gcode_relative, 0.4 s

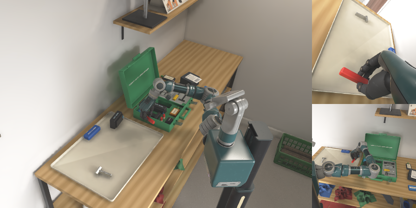R 362 -458 130, -5 -4 -100, 79 61 -7, 11, tips 14 32 124, 23 57 126, 6 59 125, -10 42 56, -22 42 51. Base. Camera 489 841 1284, -10 -77 -62, -99 8 7

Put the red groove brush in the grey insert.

G91 G1 X-47.2 Y-103.4 Z6.5 A-1.0 B0.7 C-21.7 S0.0
